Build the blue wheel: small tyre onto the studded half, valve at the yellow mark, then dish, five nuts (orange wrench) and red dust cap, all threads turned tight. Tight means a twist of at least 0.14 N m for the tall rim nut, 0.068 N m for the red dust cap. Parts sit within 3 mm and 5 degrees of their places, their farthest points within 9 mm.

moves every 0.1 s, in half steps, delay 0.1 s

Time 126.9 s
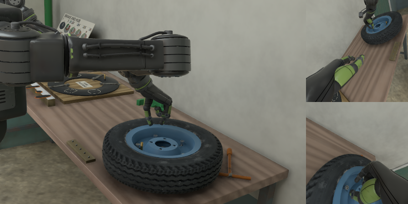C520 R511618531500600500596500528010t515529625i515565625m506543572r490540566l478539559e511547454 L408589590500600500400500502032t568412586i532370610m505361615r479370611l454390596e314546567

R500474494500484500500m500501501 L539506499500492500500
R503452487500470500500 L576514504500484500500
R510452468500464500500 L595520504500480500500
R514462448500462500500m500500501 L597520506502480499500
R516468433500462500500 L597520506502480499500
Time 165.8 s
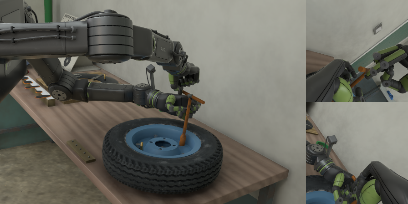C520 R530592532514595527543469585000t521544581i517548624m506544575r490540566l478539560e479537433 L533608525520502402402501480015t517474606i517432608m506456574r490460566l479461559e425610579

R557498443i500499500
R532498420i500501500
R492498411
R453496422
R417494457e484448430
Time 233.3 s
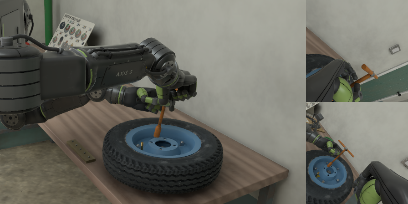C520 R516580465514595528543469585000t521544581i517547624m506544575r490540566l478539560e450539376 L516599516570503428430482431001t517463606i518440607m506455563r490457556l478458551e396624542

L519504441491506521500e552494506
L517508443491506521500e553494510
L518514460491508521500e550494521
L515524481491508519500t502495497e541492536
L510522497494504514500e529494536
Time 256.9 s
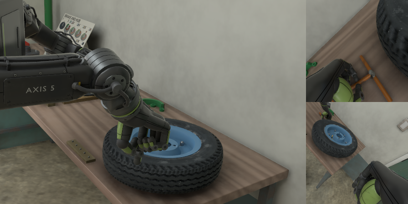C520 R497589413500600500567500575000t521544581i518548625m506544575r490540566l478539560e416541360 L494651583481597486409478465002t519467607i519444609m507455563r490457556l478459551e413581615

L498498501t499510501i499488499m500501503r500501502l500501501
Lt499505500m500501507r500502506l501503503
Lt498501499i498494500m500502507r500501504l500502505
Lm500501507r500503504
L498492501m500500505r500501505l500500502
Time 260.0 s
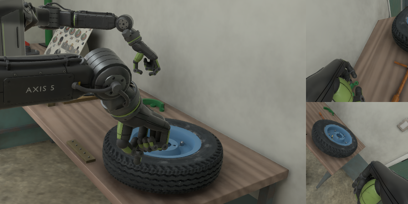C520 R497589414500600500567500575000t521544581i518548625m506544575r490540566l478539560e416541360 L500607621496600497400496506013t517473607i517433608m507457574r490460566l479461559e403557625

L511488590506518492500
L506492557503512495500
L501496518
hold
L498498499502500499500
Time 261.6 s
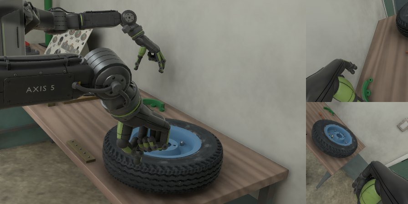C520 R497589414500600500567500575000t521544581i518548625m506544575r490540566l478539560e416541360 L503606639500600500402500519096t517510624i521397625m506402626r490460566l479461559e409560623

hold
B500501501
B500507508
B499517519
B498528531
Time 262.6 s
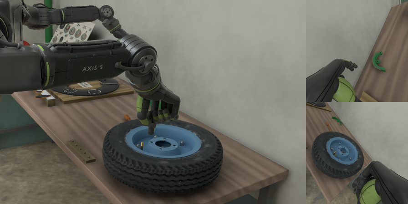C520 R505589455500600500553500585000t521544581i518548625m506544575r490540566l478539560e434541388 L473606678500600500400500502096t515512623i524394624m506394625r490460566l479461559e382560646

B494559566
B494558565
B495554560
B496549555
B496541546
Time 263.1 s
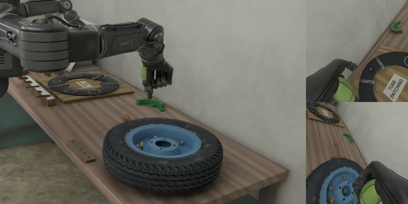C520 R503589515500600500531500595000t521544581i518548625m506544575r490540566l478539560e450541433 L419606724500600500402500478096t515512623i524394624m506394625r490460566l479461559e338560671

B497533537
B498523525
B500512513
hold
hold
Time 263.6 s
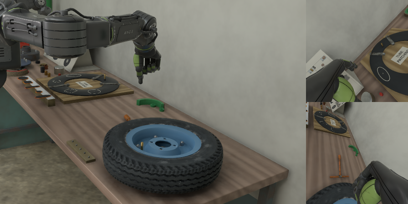C520 R496589544500600500520500598000t521544581i518548625m506544575r490540566l478539560e454541456 L387606742500600500406500466096t515512623i524394624m506394625r490460566l479461559e314560680

hold
hold
hold
hold
hold
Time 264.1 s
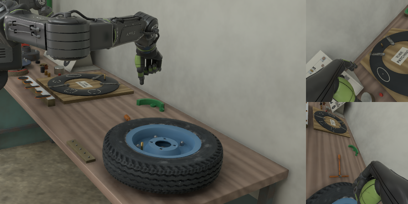C520 R497589543500600500520500598000t521544581i518548625m506544575r490540566l478539560e455541456 L388606741500600500406500466096t515512623i524394624m506394625r490460566l479461559e315560680

hold
hold
hold
hold
hold
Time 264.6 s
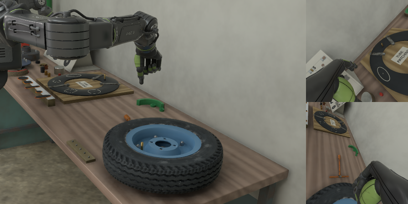C520 R497589544500600500520500598000t521544581i518548625m506544575r490540566l478539560e455541456 L388606741500600500406500466096t515512623i524394624m506394625r490460566l479461559e315560680

hold
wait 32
L497514497t500494501i500504501m500504500
L496530495t500483501i500516501m500513500
L495538495t500484501
L495538495t499486500i500512500m500512500
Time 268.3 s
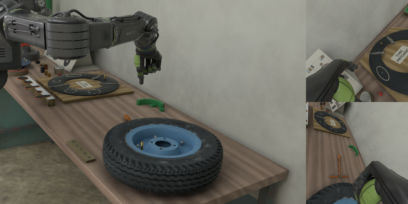C520 R497589544500600500520500598000t521544581i518548625m506544575r490540566l478539560e454541456 L388609741500600500406500466090t516505624i524400625m506399625r490460566l479461559e314561680

L495538495t499486500i500511500m500512500
L496536495t500485500i500512500m500512500
L496536495t500485500i500512500m500512500
L495536495t500489500i500512500m500512500
L495536497i500510500m500512500
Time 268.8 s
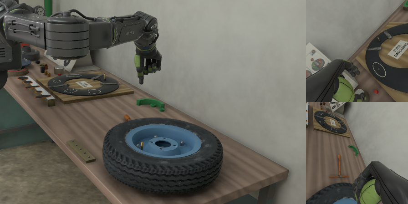C520 R497589544500600500520500598000t521544581i518548625m506544575r490540566l478539560e454541456 L387620740500600500406500466046t515481624i524422625m506419625r490460566l479461559e314564679

L496536495t500499500i500505500m500505500
L496536495t500499500i500503500m500505500
L495536495t501498500i500502500m500501500
L495536497t500499500i500501500m500503500
L496538495t501495499i499504499m500503499
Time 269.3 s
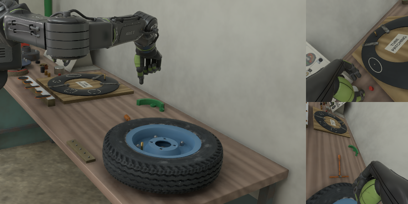C520 R497589544500600500520500598000t521544581i518548625m506544575r490540566l478539560e454541456 L386630739500600500406500467030t515475624i524431625m506430625r490460566l479461559e315568678

L496536495t499500500i499500500m500501500
L497532497t500501500i500499500
L497520497
hold
hold
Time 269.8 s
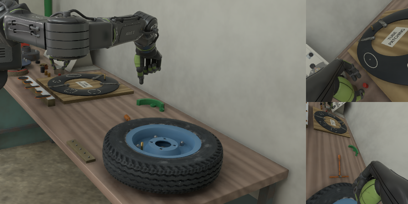C520 R497589544500600500520500598000t521544581i518548625m506544575r490540566l478539560e454541456 L385640739500600500406500467028t515474624i523432625m506432625r490460566l479461559e316572677

hold
hold
hold
L502496499
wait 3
L501514498
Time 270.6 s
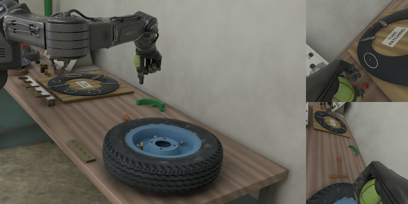C520 R497589544500600500520500598000t521544581i518548625m506544575r490540566l478539560e454541456 L385639739500600500406500467028t515475624i524431625m506432625r490460566l479461559e316572677

L505530496
L505532496
L502524499501500498500
L500518500
L499516498
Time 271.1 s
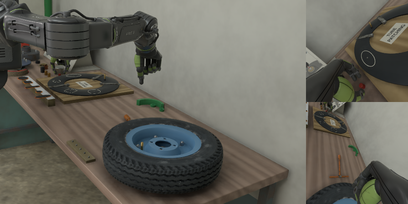C520 R497589544500600500520500598000t521544581i518548625m506544575r490540566l478539560e454541456 L386646738500600500406500467028t515475624i524431625m506432625r490460566l479461559e319576676

L499514498
L499514498
L499508498
hold
hold
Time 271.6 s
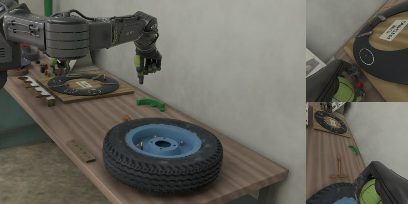C520 R497589543500600501520499598000t521544581i518548625m506544575r490540566l478539560e455541456 L386649738501600500406501467029t515475624i524431625m506432625r490460566l479461559e320578675

hold
L496502495t500499501
L495496491t500496500i500505500m500505500
L498494492500500500500t500496500
Lt500495500i500505500m500505500
Lt500496500i500505500m500505500
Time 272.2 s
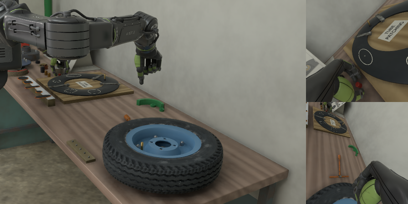C520 R497589544500600500520500598000t521544581i518548625m506544575r490540566l478539560e455541456 L386649738500600500406500467022t515472624i524435625m506435625r490460566l479461559e319578675

Lt500496500i500505500m500505500
Lt500496500i500505500m500505500
L498498499t500496500i500505500m500505500
Lt500496500i500505500m500505500
Lt500501500i500505500m500500499
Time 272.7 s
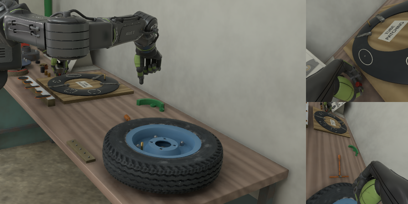C520 R497589544500600500520500598000t521544581i518548625m506544575r490540566l478539560e454541456 L386648737500600500406500467010t515467624i524442626m506442625r490460566l479461559e319578675

Lt500501500i500506500
L499498498t500495499i500502499m500503499
Lt501487497i499503498m500507498r500499498l500499498
Lt501483495i498504497m499509497r500500497l501500497
Lt501488496i499503498m499508497l501499497
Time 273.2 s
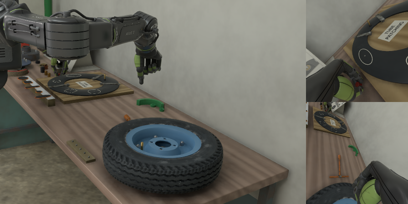C520 R497589544500600500520500598000t521544581i518548625m506544575r490540566l478539560e454541456 L386648738500600500406500467005t515465625i524448625m507443625r490460565l479461559e319578675

L499496498t500489496i499504498r500500497l501499497
L499488498m500509497r500500497
L498478499i499504499m500509496l500500498
L498468499r500500497l500500498
L498460499e488474508
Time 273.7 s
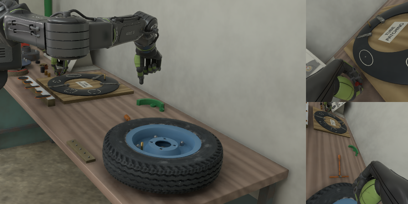C520 R497589544500600500520500598000t521544581i518548625m506544575r490540566l478539560e454541456 L386646737500600500406500467003t516464624i523448624m506443626r491460561l479460555e318576676

L498448499i499503499r500499497l500499498e484466509
L498440499
L499458496
L499482498t499489497r499499499l500499499
hold
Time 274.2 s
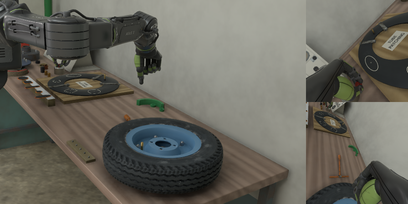C520 R497589544500600500520500598000t521544581i518548625m506544575r490540566l478539560e454541456 L386635738501600501406501467003t516464624i523448625m506443626r491459557l479459552e314569677

hold
Li500502499m499509495r500499499l500500499
hold
L497478497500496500500
L497442497500486500500
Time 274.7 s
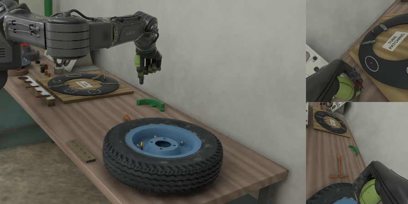C520 R497589544500600500520500598000t521544581i518548625m506544575r490540566l478539560e455541456 L386635738501600500406501467003t516464625i523448624m506444625r490458556l478458551e314569677

L497414497500478500500
L497406497498476501500t499488496m500509496r500499500
L500412492498476501500t499486495m500510495
L506420484500476500500t499484494i499503499m499511495
L513438465501476502500t499483494m499512494
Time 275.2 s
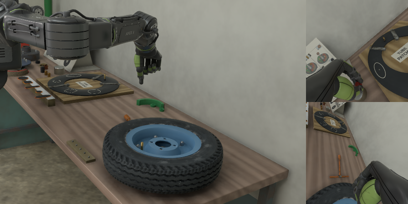C520 R497589544500600500520500598000t521544581i518548625m506544575r490540566l478539560e454541456 L386615737501600500413501450003t516464624i524448624m507444625r490457556l478458551e308558677

L524458445498476501500t499484494
L535476424498474501500
L541490409498474501500
L545498402500476500500
L547500402500476500500
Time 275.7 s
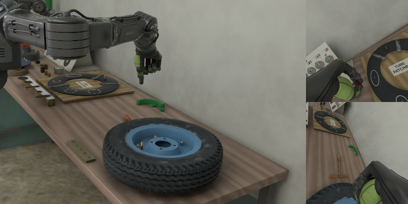C520 R497589544500600500520500598000t521544581i518548625m506544575r490540566l478539560e455541456 L394605721500600500427500432003t516464624i523448624m506444625r490457556l478458551e304552677

L547500400498476501500
L545498402498476501500
L545498402501476502500
L545498402501476502500
L546498404500476500500e594568503
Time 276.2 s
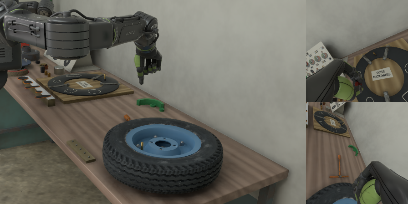C520 R497589544500600500520500598000t521544581i518548625m506544575r490540566l478539560e455541456 L406605695500600501443501418003t516464624i523448624m506444625r490457556l478458551e315565679

L547500402500476500500t498485494i499502499m499513493e607562497
L544500406501478502500
L541498409499478502500e615540486
L538498414498480501500e604488502
L535498424500482500500e593430521
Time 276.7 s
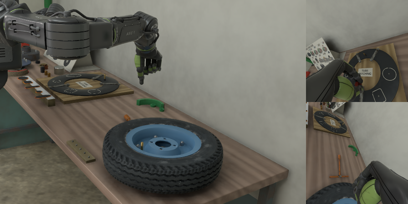C520 R497589544500600500520500598000t521544581i518548625m506544575r490540566l478539560e455541456 L419605669501600500462500407003t515464624i523448624m507444625r490457556l478458551e343580677

L529500434501482502500e591402522
L528500436499482502500e595404506
L535498424498480501500e612406485
L542498411500476500500e625414465
L544498405500474500500e625430444
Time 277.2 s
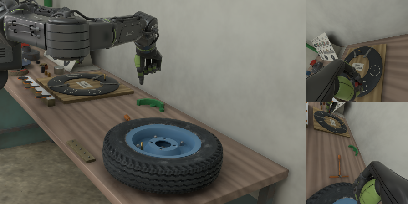C520 R497589544500600500520500598000t521544581i518548625m506544575r490540566l478539560e454541456 L429605649501600500478500402003t515464624i523448624m507444625r490457556l478458551e370559679

L546498404500474500500e619444427
L545498402500476500500e608452418
Re501496502 L543498403498476501500e595456409
L546496404498476501500e583472404
L546498406500476500500t497484495i500501500m498514493e570496403
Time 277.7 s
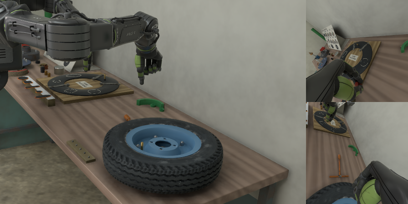C520 R497589543500600500520500598000t521544581i518548625m506544575r490540566l478539560e454541456 L442605622500600501501501400003t515464624i523448624m507444625r490457556l478458551e400543659

L545498402499476498500e564508397
Re501496502 L538498414499480498500e551502409
L522498452e526498445
Re500508500 L504500486t497487495i499503499m502513492e507502481
L497494503498500499500e500498500
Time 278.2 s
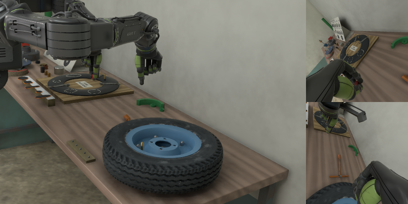C520 R497590543500600500520500598000t521544581i518548625m506544575r490540566l478539560e455540456 L452605600500600501519501402000t515461624i523448625m503445625r490457556l478458551e414543635

hold
B500499499
L498500499 B502493491
Lt496487495i500502499m501513493 B505484479
B508474465
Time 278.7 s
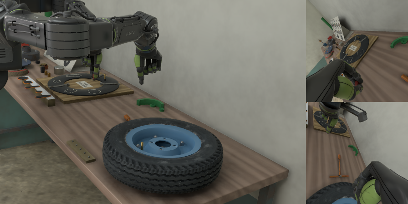C520 R497589542500600500521500598000t521544581i518548625m506544575r490540566l478539560e454541455 L453605599500600500518500402001t515462624i523448625m504444625r490457556l478458551e416543635

B511465454
B513456443
B514451436
B514447432
B514446430
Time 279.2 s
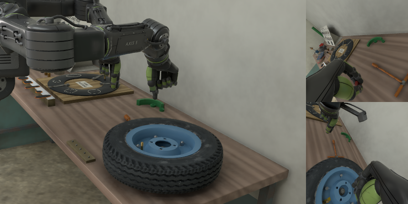C520 R509589504500600500538500593000t521544581i518548625m506544575r490540566l478539560e450541426 L475605569500600500501500400001t514462624i524449624m507443625r490457556l478458551e444543610

B514447430
B514450433
B513455440
B511461449
B508470461
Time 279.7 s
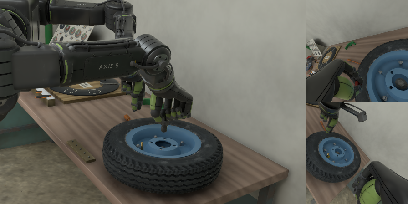C520 R512589449500600501559499580000t521544581i518548625m506544575r490540566l478539560e435541389 L495605520500600500476500403001t514462624i524449624m507443625r490457556l478458551e475543569

B506479473
B503490486
hold
hold
hold
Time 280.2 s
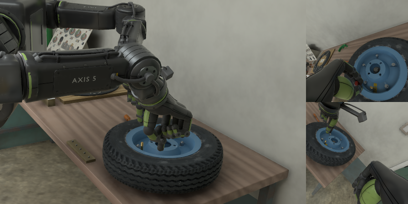C520 R509589430500600501566499575000t521544581i518548625m506544575r490540566l478539560e428540377 L499605502500600500467500405001t514462624i524449624m507443625r490457556l478458551e484543553

hold
hold
hold
hold
hold
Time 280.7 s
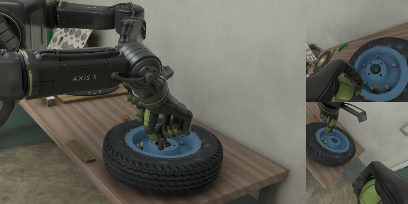C520 R509589430500600501566499575000t521544581i518548625m506544575r490540566l478539560e428541377 L499605502500600500467500405001t514462624i524449624m507443625r490457556l478458551e483543552

hold
L499502502
L504518499500498500500
L509538495500496500500
L509548495500494500500e497540488
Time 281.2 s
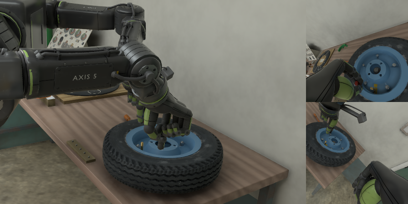C520 R509589431500600500566500575000t521544581i518548625m506544575r490540566l478539560e428541377 L499607503500600500468500405001t514462624i524449624m507443625r490457556l478458551e484544552

L504546501500494500500e497548488
L501528502e496534495
L499508502499498498500
Lt498486495i499500500
hold
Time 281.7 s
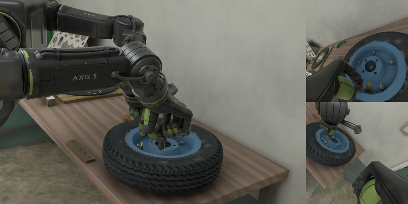C520 R509589431500600500566499575000t521544581i518548625m506544575r490540566l478539560e428540377 L501616502500600500472500404001t514462624i524449624m507443625r490457556l478458551e483552550

hold
hold
L497498503
hold
hold
L497498503
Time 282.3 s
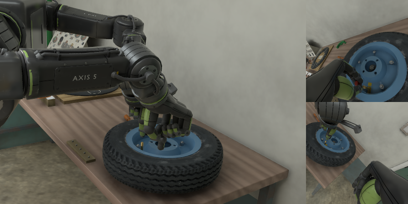C520 R509589431500600500566499575000t521544581i518548625m506544575r490540566l478539560e428540377 L501616502500600500472500404002t514462624i523449624m507443625r490457556l478458551e483552550

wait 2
L499510498
L500520494e495520491
L498520494e495528489
L497512497e495526491
L498510501t499487495i500501500e497512497
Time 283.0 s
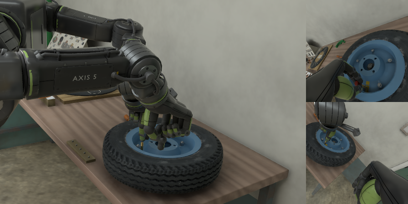C520 R509589431500600500566500575000t521544581i518548625m506544575r490540566l478539560e428541377 L501620501500600500472500404002t514462624i523449624m507443625r490457556l478458551e482556549

L499510502e498506494
L499508502e498506494
L496508501
hold
hold
